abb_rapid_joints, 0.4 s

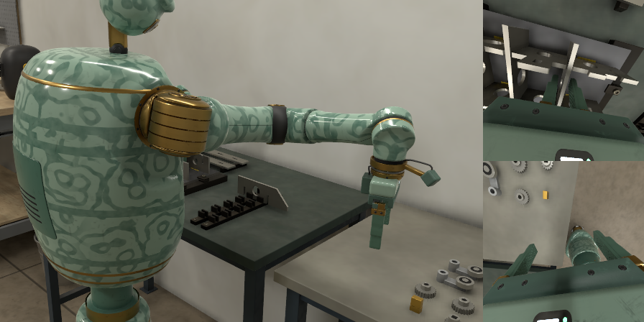R joints 82 -20 79 108 -38 -124 17, 392 -446 188, 0 0 -100, -86 -50 0, 110. L joints 79 65 -93 80 -119 87 0, 471 469 72, 0 0 -100, 18 -98 0, 22. Torso joints 408. Base. Camera -423 -1029 650, 58 75 -32, 80 -61 3
T_ROB_R: MoveAbsJ [82.1,-19.6,78.9,107.8,-37.5,-124.4,16.9], vmax, fine, tool0;
T_ROB_R: g_MoveTo 110.0;
T_ROB_L: MoveAbsJ [79.0,65.1,-92.5,79.7,-118.9,86.7,0.2], vmax, fine, tool0;
T_ROB_L: g_MoveTo 21.9;
Set_torso [408.2];
Set_base [0.0,0.0,0.0];

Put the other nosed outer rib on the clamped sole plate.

T_ROB_R: MoveAbsJ [82.1,-19.5,79.0,107.7,-37.5,-124.4,17.0], vmax, fine, tool0;
T_ROB_L: MoveAbsJ [86.5,66.3,-91.4,85.9,-122.5,97.7,6.0], vmax, fine, tool0;
Set_base [0.0,-0.1,0.0];
